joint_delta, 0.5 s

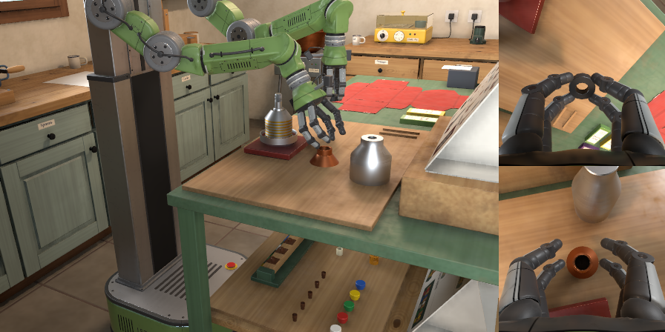R joints -26 -16 54 58 136 80 -74, 577 -51 84, 56 -10 -82, -17 -98 0, 57, tips 18 -37 147, 18 36 146, -18 37 146, -18 -37 147. L joints 2 -7 47 72 121 147 59, 491 209 127, 0 0 -100, -51 86 0, 25, tips 18 21 146, 18 -20 146, -18 -19 146, -18 19 146. Torso joints 783. Base. Camera 974 -1160 481, -46 80 -38, 87 49 -3

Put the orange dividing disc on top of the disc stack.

R500515473485507469522474t500513500i500486500m500486500r500514500 L500500500500500500500485t500496499i500505499m500504499r500497499 B500500500
